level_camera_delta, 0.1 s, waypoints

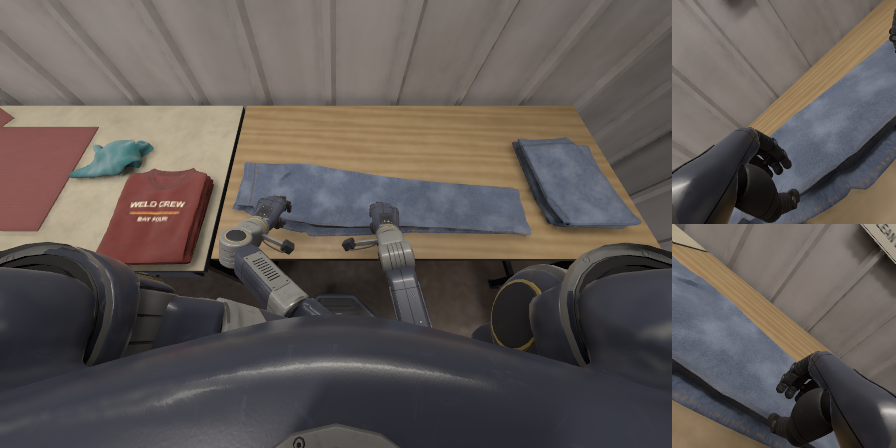R 119 641 297, 1 96 27, 2 -27 96, 26, tips 15 26 125, 21 67 126, 4 68 125, -13 68 122, -28 70 109. L -160 631 309, 8 96 28, -24 29 -93, 26, tips 15 -26 125, 21 -67 125, 4 -68 125, -12 -68 122, -27 -70 109. Base. Head 0 66. Camera 1538, 0 91 41, 100 0 0

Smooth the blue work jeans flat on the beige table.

R501523504497500501501t500500500i500500500m500500500r500500500l500500500 L497532519501500500501t500500499i500500500m500499500r500500500l500500500 B500500500 E498496
